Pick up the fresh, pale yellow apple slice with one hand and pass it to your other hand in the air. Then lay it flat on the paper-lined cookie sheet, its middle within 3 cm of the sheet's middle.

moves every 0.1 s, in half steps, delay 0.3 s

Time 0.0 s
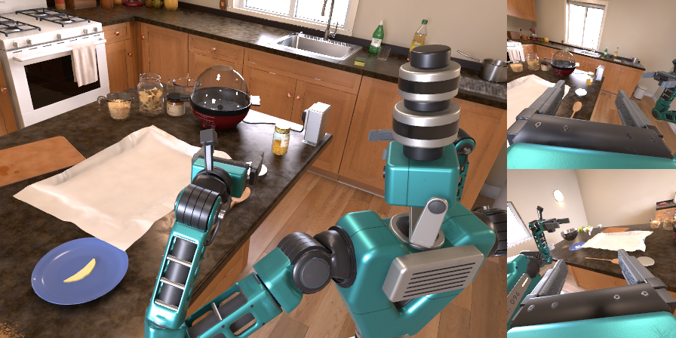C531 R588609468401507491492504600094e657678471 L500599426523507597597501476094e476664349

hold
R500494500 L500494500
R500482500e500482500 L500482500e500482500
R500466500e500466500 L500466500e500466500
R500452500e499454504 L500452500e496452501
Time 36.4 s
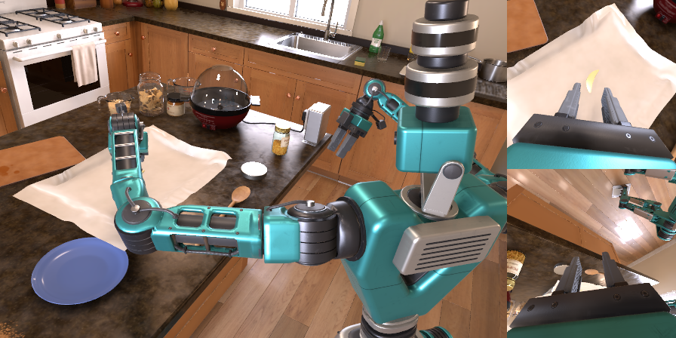C531 R576642512461589477537492407040e653625488 L426648490486577563598500521040e460621388

hold
hold
hold
hold
hold
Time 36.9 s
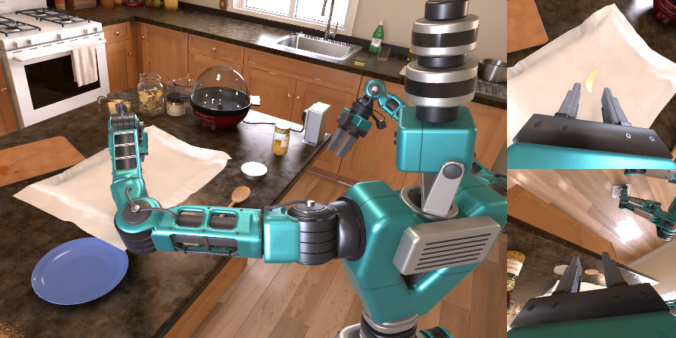C531 R576642512461589477537492407040e653625488 L426648490486577563598500521040e460621388

done
